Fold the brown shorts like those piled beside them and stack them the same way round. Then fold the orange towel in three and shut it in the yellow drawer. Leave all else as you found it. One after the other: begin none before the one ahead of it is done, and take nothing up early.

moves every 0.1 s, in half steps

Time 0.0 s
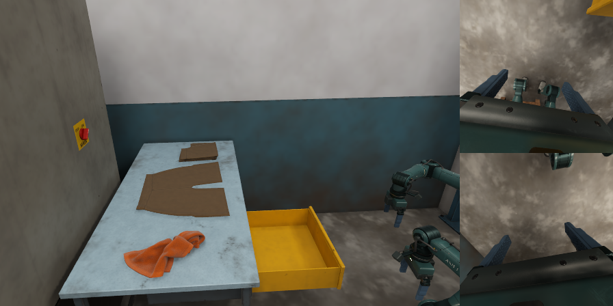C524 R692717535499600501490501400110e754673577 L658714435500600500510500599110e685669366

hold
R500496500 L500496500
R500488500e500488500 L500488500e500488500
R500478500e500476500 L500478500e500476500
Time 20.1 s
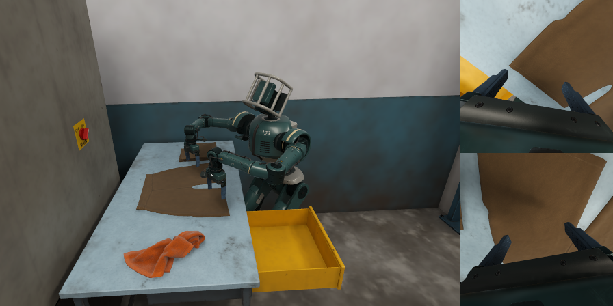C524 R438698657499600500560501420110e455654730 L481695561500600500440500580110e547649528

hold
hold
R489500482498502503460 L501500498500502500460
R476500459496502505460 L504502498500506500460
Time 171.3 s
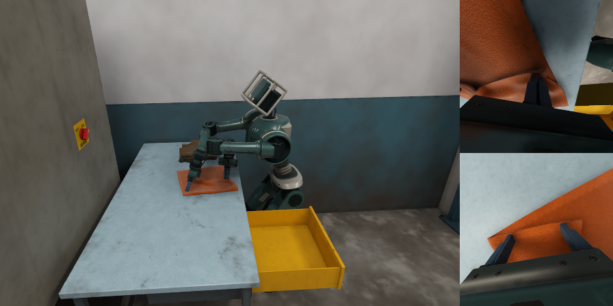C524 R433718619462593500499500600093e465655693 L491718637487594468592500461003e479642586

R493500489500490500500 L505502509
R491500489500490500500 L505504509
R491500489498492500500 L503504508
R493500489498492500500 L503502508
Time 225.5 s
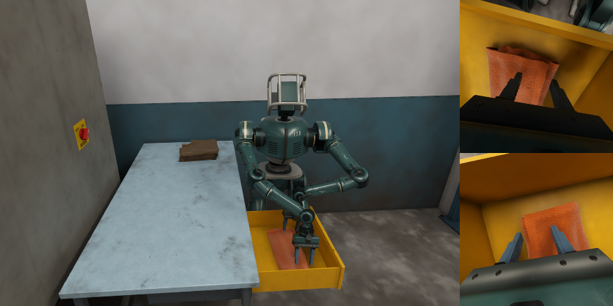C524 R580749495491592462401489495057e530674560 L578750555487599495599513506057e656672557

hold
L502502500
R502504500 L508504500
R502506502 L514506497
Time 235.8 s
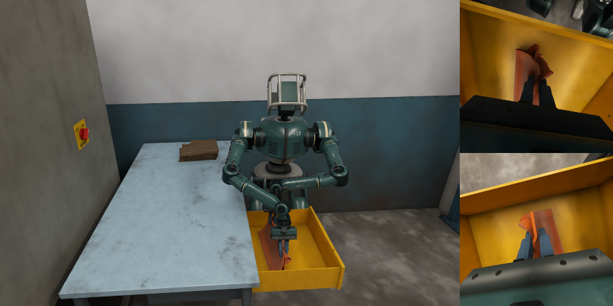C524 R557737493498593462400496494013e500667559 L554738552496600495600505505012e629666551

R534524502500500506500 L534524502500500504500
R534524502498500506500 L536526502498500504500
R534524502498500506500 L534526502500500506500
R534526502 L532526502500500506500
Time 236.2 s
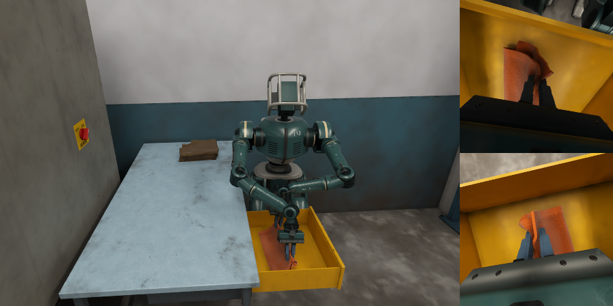C524 R564742494494592462400492495013e510670558 L561743552492600495600508505012e638669552

R532528502500500504500 L532526502
R532528502500500506500 L532528502500500504500
R532528502 L532530500500500504500
R530530502498500504500 L532532502500500504500
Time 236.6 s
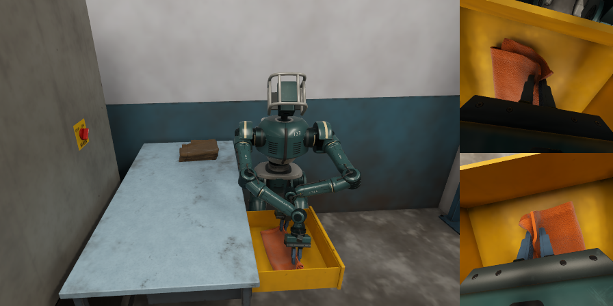C524 R571749494492592463401489495013e521673559 L568750553489599495599511505012e645672554

R528530500498500504500 L528530502498500504500
R522522501 L522524501
R516516501500500502500 L516516501500500502500
R506508500 L506508500
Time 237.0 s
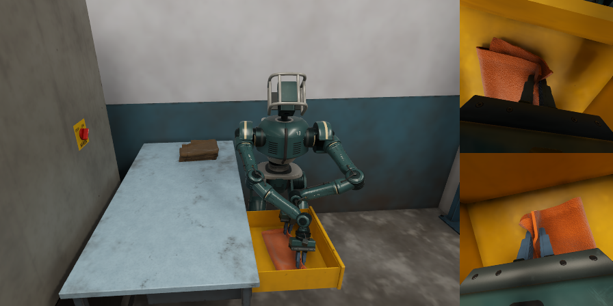C524 R576754495490592462401487495013e529676561 L573755553486599494599514505011e651674556

L502504500
R500500500
hold
R502500500500500500540 L500500500500498500540
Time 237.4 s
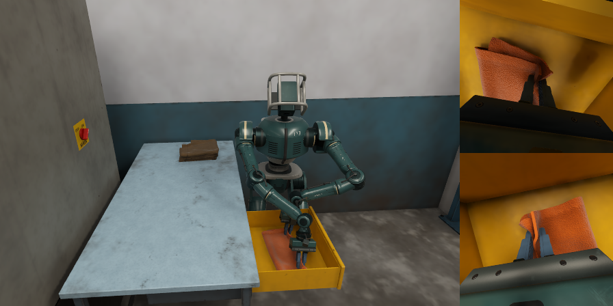C524 R577754495490592462401487495013e530677562 L574755553486599494599514505011e651674556

R504500500500500500540 L502500500500500500540
R506500500500500500540 L506500500500500500540
R508500502500500500540 L510500499500500500540
R510500501500500500538 L510498501500500500540
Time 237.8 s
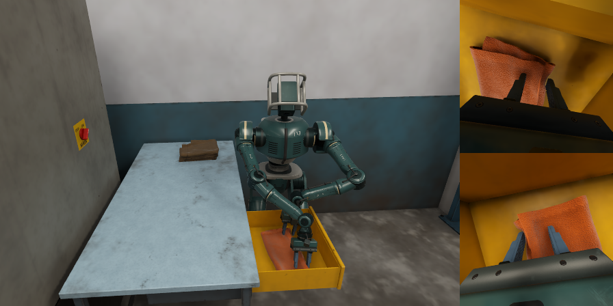C524 R578754495490592462401487495046e531677562 L575755553486599494599514505041e652674556

R510500499 L510498501500500500534
R510498499 L510498499
R508492500 L506492500
R504484500 L504486500
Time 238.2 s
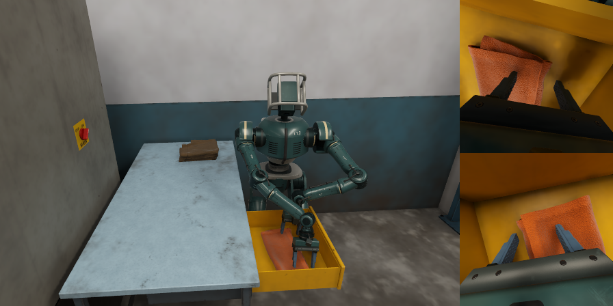C524 R580753495490592462401487495075e533676562 L577754553486599494599514505075e654673557

R502476500 L502478500
R500472500 L500472500
R500474500 L500472500
R498482500 L502480500
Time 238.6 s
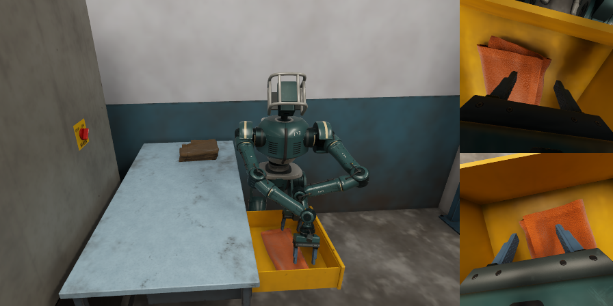C524 R580748495490592462401487495075e531674561 L577749553486599494599514505075e655671556

R500490500
L500498500
hold
hold
R500482502 L500480502500500500460e502482494
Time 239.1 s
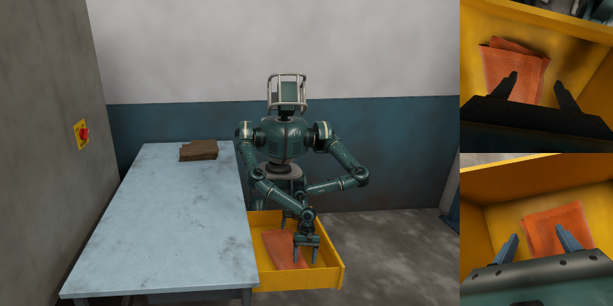C524 R580747495490592462401487495075e530673560 L577748553486599494599514505075e656670556

R502462504 L500456502500500500460
R502442508500500502500 L502434502500500502460
R503432510 L504424504500500502460
R503430510 L508424502500500502460
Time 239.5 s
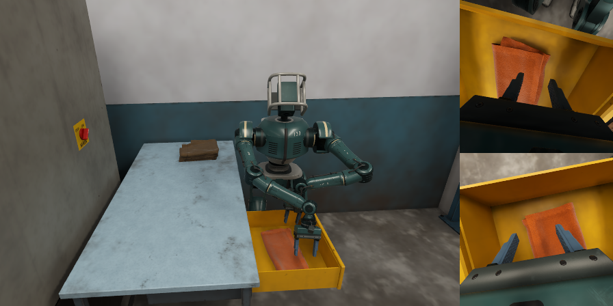C524 R581735496489592462401486495075e526667558 L578735554485599494599515505046e658662555

R500434508 L508432500500502502460
R503440510 L510446499500502502463
R501446510 L510458499500498504500
R497454510 L512472497504488508500
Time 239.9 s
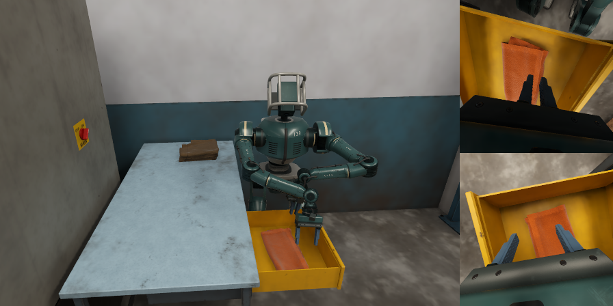C524 R581722498489592462401486495075e522660556 L580722554483598494598518505010e663656555

R493458512502500498500 L516480495509480512500
R483458513 L522484493511476513500
R473460514502500498500 L526486491513474513500
R467464516 L529488488513474513500
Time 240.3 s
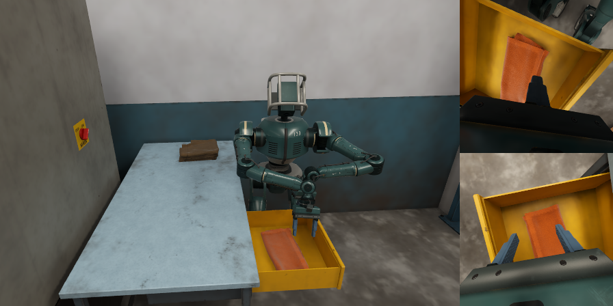C524 R578712501490592463401488494075e516656555 L584718552474597497594526524000e672656560

R459466516502502498500 L533488486511474513500
R453468517502502496500 L535488484511474513500
R449470517e438480507 L537490484511474513500
R447472519504500498500e440476509 L539492482511474513500
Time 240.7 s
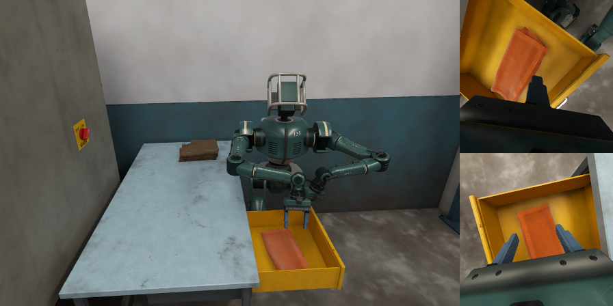C524 R569706505492593463401490495075e503652556 L590716550466594499585532542000e683656569

R445474519504500498500e439486513 L541494482511474513500
R445476519502500498500e443492515 L537494482511474513500
R445478521502500498500e439488519 L535494482511474513500
R447480521502500498500 L533498484513474513500
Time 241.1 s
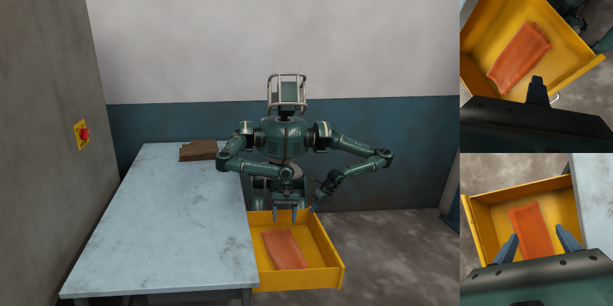C524 R555700510494593465400492495075e490649559 L600714545455589498569536562000e692656578

R449480521504500498500 L531500486513476513500
R447482523504500498500 L531500486515478515500
R445484523504500498500 L533502486517478515500
R443486525504500498500 L533504488517480515500
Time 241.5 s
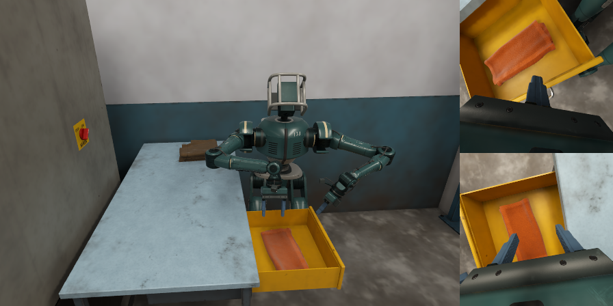C524 R544696515496594467400494495075e478647565 L607714542445584499553535578000e697656586

R441486525504500498500 L531506488517480515500
R439486527 L531508488517478515500
R439486527504500498500 L531510488517480515500
R439488527 L529512488517480515500
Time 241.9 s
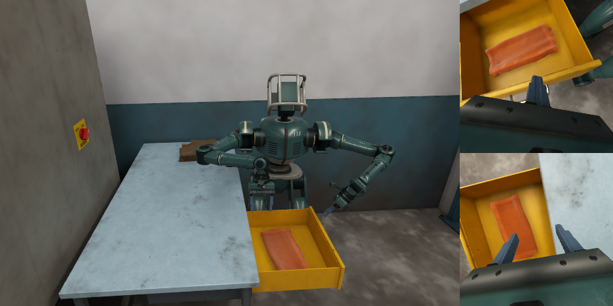C524 R532693520498595468400496494075e466646573 L613715540437577500538531587000e700657592

R437488528504502498500 L527514486517478515500e509496518
R438490530504502498500 L523516487515480515500
R438490530504500498500 L521516487515480515500
R438492530504500498500 L519520489517478515500
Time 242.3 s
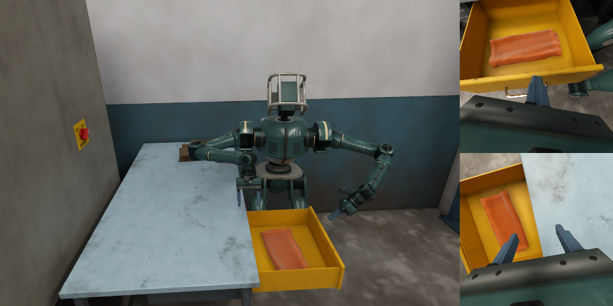C524 R519690526499596471400498495075e455646585 L619719537428569499520523595000e702657595

R439492527504500498500 L513520489517480515500
R439494527504500498500 L509530487517484515500
R439494527 L505540488517486515500
R440496529504500500500 L503552490517488513500
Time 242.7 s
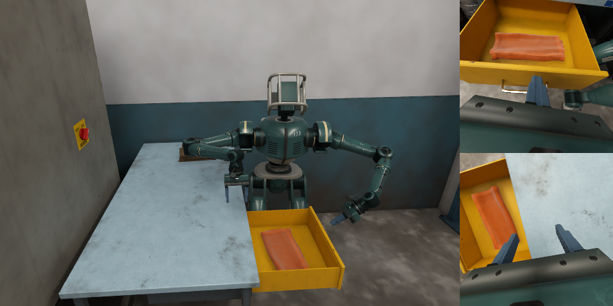C524 R505689532501596473400500495075e447646597 L622724534421561496504511599000e701661595

R442496529 L501560490515488513500
R453496523504500502500 L502554492513490511500
R469498516 L502538494508494508500
R482500509502500500500 L500520496
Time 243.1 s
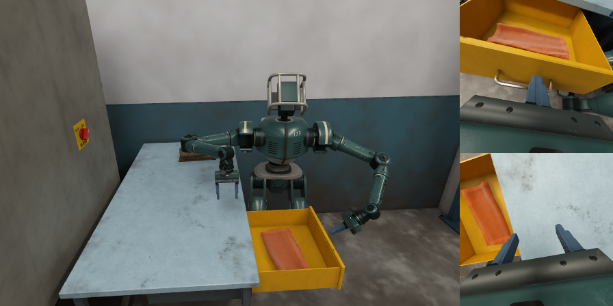C524 R493688538501597475400499495075e443646607 L622736532415553496496500600000e697669592

L498506500502498500500
hold
L502500500
L498500500
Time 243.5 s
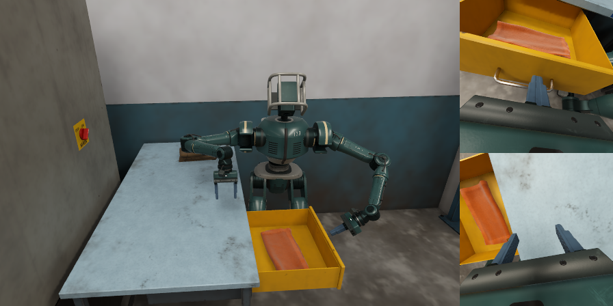C524 R492688539501597476400500495075e443646608 L622737532415553496495500600000e697669592

L486500499
L472500500
L468502498e491502484
L472502498
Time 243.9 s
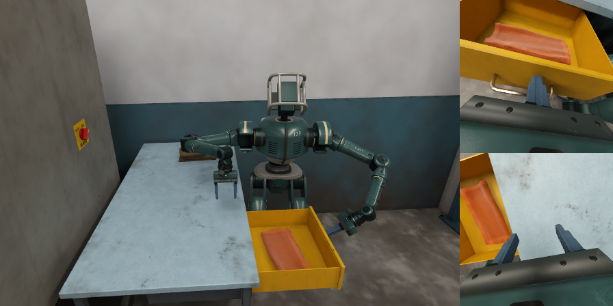C524 R492688539501597476400500495075e443646608 L616737532415553496495500600000e696670590

L476500497
L478500499
L478500499
L468500500
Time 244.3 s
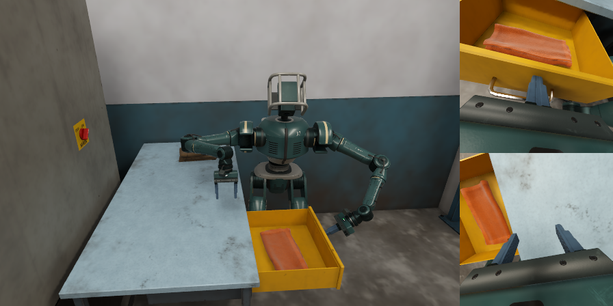C524 R493688539501597476400500495075e443646608 L613738531416554495494500600000e695670589

L462500500
L458500498
L452500499
L446500499
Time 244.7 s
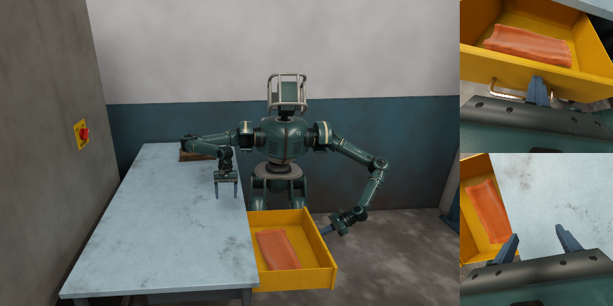C524 R493688539501597476400500495075e443646608 L606738531416554496494500600000e693672586

L438500499e476506469
L434500500
L428500498
L424498498
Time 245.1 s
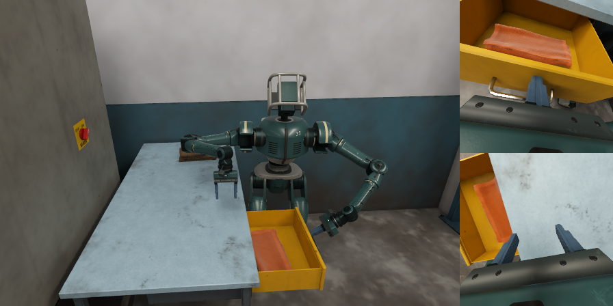C524 R493688539501597476400500495075e443646608 L595738530416554495494500600000e688673580

L420498498
L418498501e458510460
L420498500e456506460
L420498500e452506461
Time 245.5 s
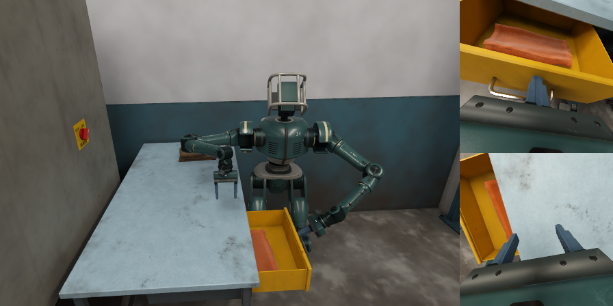C524 R493688539501597476400500495075e443646608 L578738529416554495494500600000e680675572

L420498500e450506463
L420498500e448506465
L420498502500502504500e444506465
L420498502
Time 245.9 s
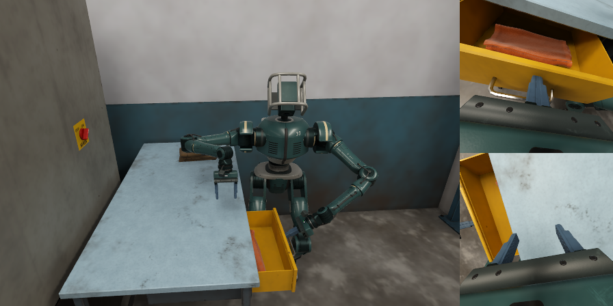C524 R493688539501597476400500495075e443646608 L563738528416553495494500600000e669675564

L422498502
L424498504
L430498504
L432498506
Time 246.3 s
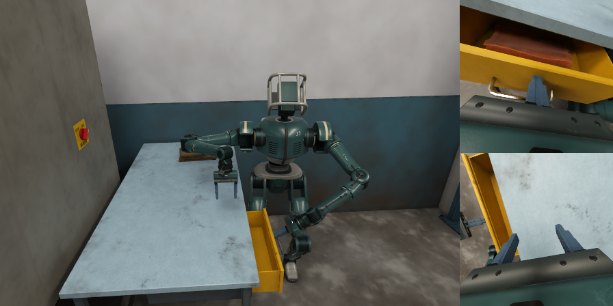C524 R493688539501597476400500495075e443646608 L549738527416553495494500600000e658675559

L438498505
L444498505
L450498507
L454498507
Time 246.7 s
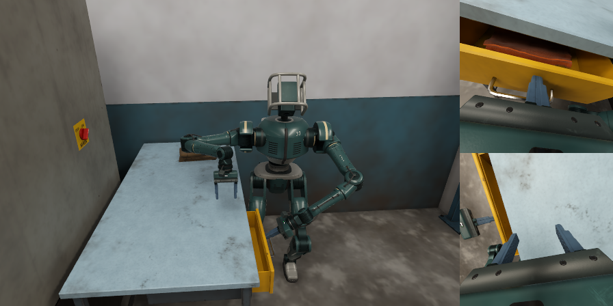C524 R493688539501597476400500495075e443646608 L541738527416553495494500600000e649676556

L458498506e463498490
L462498508
L464498508
L470498508
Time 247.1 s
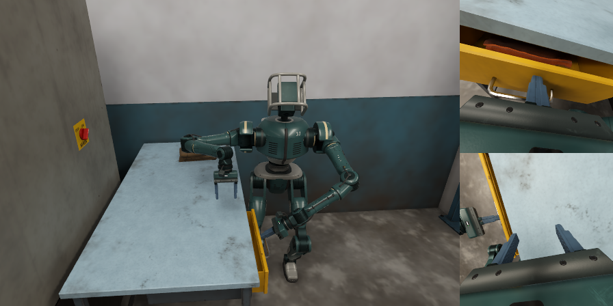C524 R493688539501597476400500495075e443646608 L534738527416553495494500600000e643675554

L478498507
R500500500
L488498509
hold
L488498509
L484498509
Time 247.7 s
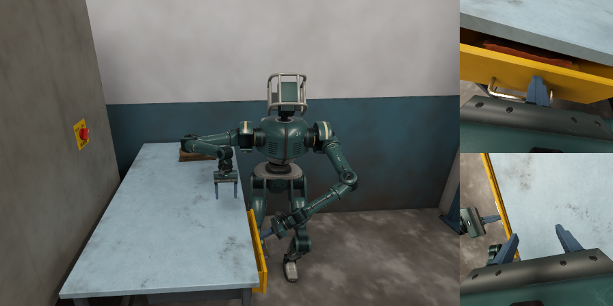C524 R493688539501597476400500495075e443646608 L534738527416553495494500600000e642675554

L479498511
L477496513502504502500
L477496513
L479498511
